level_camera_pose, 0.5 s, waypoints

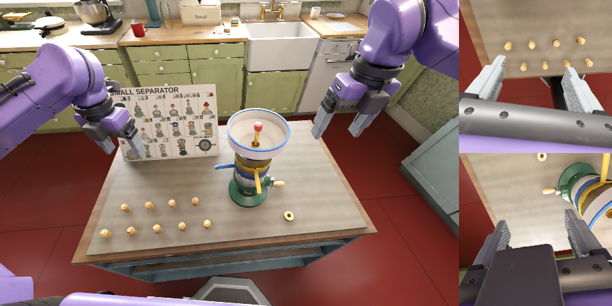R 240 276 301, -1 100 0, -100 -1 -9, 80. L -277 358 316, 0 100 0, 99 0 -17, 80. Base. Camera 642, 0 76 65, 100 0 0
R560569325499600500400499491080 L431589329500600500599500483080 B500500500

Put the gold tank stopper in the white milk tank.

R564570324500600500400500491080 L431590329
